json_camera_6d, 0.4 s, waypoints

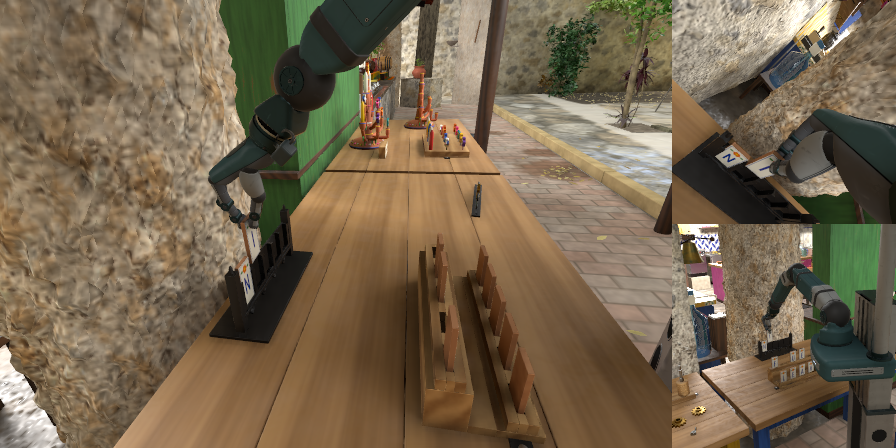R -143 -6 547, 4 83 55, -98 -6 18, 2, tips 14 36 125, 18 52 125, 5 54 125. Base. Camera 387, -4 -90 -43
{"arm": {"position": [-0.143, -0.006, 0.547], "rotation": [-0.182, 0.551, -0.814, -0.982, -0.065, 0.176], "gripper": 0.002, "thumb": [0.014, 0.036, 0.125], "index": [0.018, 0.052, 0.125], "middle": [0.005, 0.054, 0.125]}, "base": [0.000, 0.000, 0.000]}

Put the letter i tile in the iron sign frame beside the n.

{"arm": {"position": [-0.144, -0.001, 0.550], "rotation": [-0.214, 0.523, -0.825, -0.976, -0.074, 0.206], "gripper": 0.000, "thumb": [0.018, 0.052, 0.120], "index": [0.019, 0.038, 0.119], "middle": [0.005, 0.052, 0.124]}, "base": [0.000, 0.000, 0.000]}
